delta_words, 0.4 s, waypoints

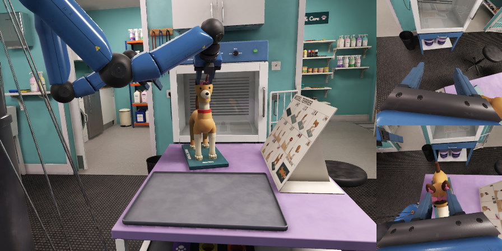R 60 45 1012, -8 69 72, 99 0 11, 37. L -185 89 1369, 36 65 67, 88 0 -47, 73. Base. Camera 393, -1 22 98, 100 4 0

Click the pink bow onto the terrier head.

R left 1 up 4 tipaway 0 close 37 L right 0 B500500500
